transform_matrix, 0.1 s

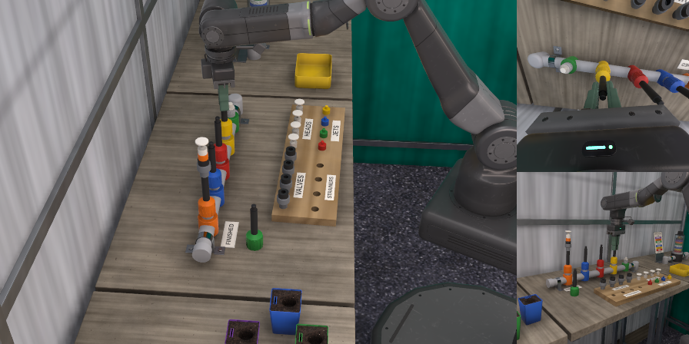R 642 230 150, 0 0 -100, -65 76 0, 14. Base. Camera -189 1369 1063, 43 -66 -62, -84 -53 -1
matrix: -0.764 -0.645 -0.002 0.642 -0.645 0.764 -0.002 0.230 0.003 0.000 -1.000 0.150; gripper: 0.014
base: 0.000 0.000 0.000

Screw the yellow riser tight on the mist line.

matrix: -0.765 -0.644 -0.003 0.642 -0.644 0.765 -0.003 0.230 0.004 0.000 -1.000 0.150; gripper: 0.029
